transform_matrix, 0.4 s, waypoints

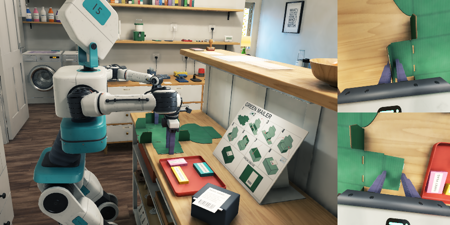R 436 -48 815, 0 8 -100, -1 -100 -8, 55. L 438 354 817, 0 0 -100, 0 -100 0, 15. Base. Camera 132 -1316 1400, 22 93 -29, 98 -22 3
right matrix: 1.000 -0.010 0.000 0.436 -0.010 -0.997 0.076 -0.048 0.000 -0.076 -0.997 0.815; gripper: 0.055
left matrix: 1.000 -0.004 0.000 0.438 -0.004 -1.000 -0.001 0.354 0.000 0.001 -1.000 0.817; gripper: 0.015
base: 0.000 0.000 0.000

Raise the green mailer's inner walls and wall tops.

right matrix: 1.000 -0.008 0.001 0.436 -0.008 -0.996 0.086 -0.046 0.000 -0.086 -0.996 0.814; gripper: 0.054
left matrix: 1.000 -0.005 0.000 0.439 -0.005 -1.000 0.001 0.354 0.000 -0.001 -1.000 0.817; gripper: 0.003
